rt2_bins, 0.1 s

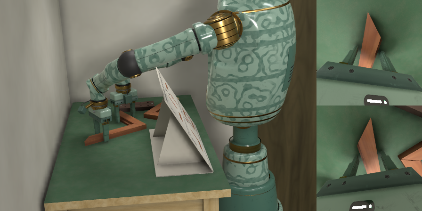R 521 -9 16, 0 0 -100, -61 -79 0, 63. L 536 195 14, 0 0 -100, 79 -61 0, 63. Base. Camera -315 1818 765, 33 -88 -33, -94 -33 -5

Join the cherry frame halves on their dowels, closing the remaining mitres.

0 128 128 128 128 128 128 201 128 128 128 128 128 128 201 128 128 128
